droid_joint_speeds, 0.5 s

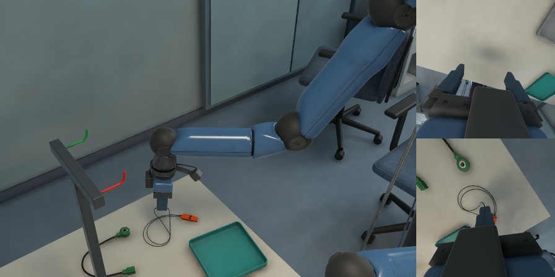R joints 47 22 69 0 -86 -4, 431 -584 73, 7 -6 -100, -68 -73 0, 0. L joints -27 26 82 0 -108 27, 532 -11 181, 0 0 -100, 0 -100 0, 94. Torso joints 786. Camera 998 132 1022, -57 -54 -62, -69 73 0

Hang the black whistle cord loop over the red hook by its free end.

[0.06, -0.38, 1.27, 0.10, -0.26, 0.22, 1.00, 0.00, 0.00, 0.00, 0.00, 0.00, 0.00, 0.00, 0.000]
